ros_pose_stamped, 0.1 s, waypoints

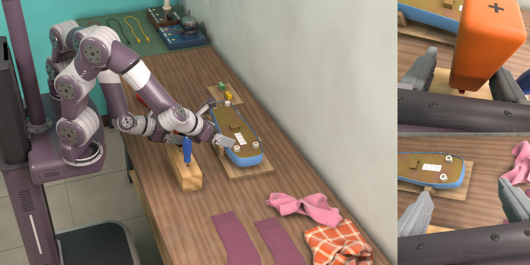R 477 -328 255, 75 23 -62, 29 -96 -1, 94. L 407 -144 141, 89 1 -46, 2 -100 1, 74. Base. Camera 5 -1496 1206, 26 76 -60, 95 -32 1
right_pose: {position: {x: 0.4771, y: -0.3280, z: 0.2547}, orientation: {x: -0.891, y: -0.131, z: -0.429, w: 0.067}}
right_gripper: {position: 0.0940}
left_pose: {position: {x: 0.4069, y: -0.1441, z: 0.1410}, orientation: {x: 0.854, y: 0.010, z: 0.521, w: 0.001}}
left_gripper: {position: 0.0735}
base: {forward: 0.0000, left: 0.0000, turn_left: 0.000}

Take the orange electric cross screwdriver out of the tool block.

right_pose: {position: {x: 0.4759, y: -0.3273, z: 0.2553}, orientation: {x: -0.890, y: -0.133, z: -0.431, w: 0.064}}
left_pose: {position: {x: 0.4071, y: -0.1440, z: 0.1416}, orientation: {x: 0.853, y: 0.010, z: 0.521, w: 0.003}}
left_gripper: {position: 0.0335}
base: {forward: 0.0007, left: 0.0002, turn_left: 0.000}
